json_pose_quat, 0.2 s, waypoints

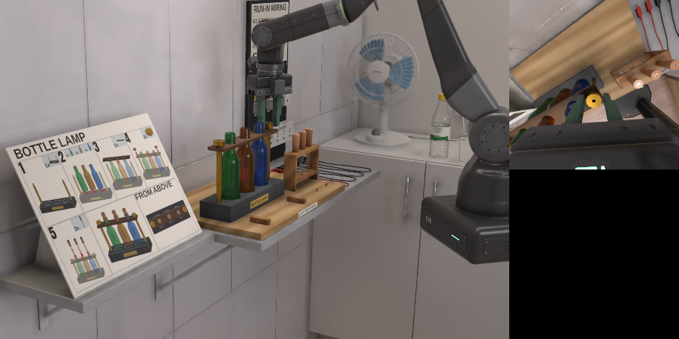R 511 -317 210, 0 0 -100, -94 -33 0, 35. Camera 1042 1489 586, -26 -93 -26, -97 26 2
{"arm": {"position": [0.511, -0.317, 0.210], "rotation": [0.001, -0.817, 0.577, -0.002], "gripper": 0.035}}

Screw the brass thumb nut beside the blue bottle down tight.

{"arm": {"position": [0.512, -0.316, 0.210], "rotation": [0.002, -0.818, 0.576, -0.002], "gripper": 0.000}}
